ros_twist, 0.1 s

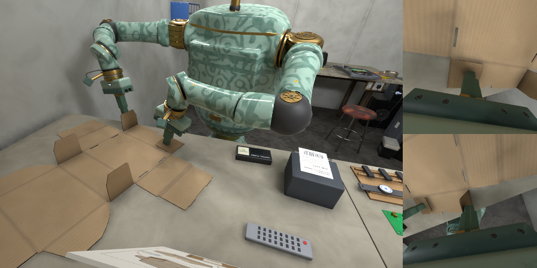R 413 -244 70, -2 24 -97, 6 -97 -24, 0. L 403 -44 21, 1 -26 -96, 5 -96 26, 0. Base. Camera 819 358 414, -72 -46 -53, -57 82 6

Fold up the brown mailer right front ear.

right_twist: {linear: {x: -0.008, y: 0.142, z: -0.077}, angular: {x: 0.01, y: -0.04, z: -0.01}}
right_gripper: {position: 0.000}
left_twist: {linear: {x: 0.000, y: 0.000, z: 0.000}, angular: {x: 0.00, y: 0.00, z: 0.00}}
left_gripper: {position: 0.000}
cmd_vel: {linear: {x: 0.000, y: 0.000}, angular: {z: 0.00}}
